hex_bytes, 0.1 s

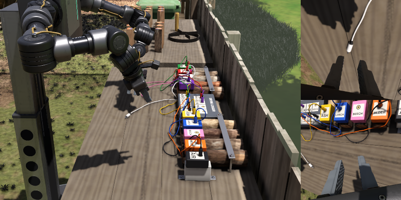R -15 556 1252, 35 85 40, 30 30 -90, 27. L -92 735 1699, -15 94 -31, 90 0 -43, 27. Base. Camera 1701, 0 42 91, 100 0 0

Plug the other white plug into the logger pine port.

800800800800800800C237FB80685680E79A7FCC23800800800
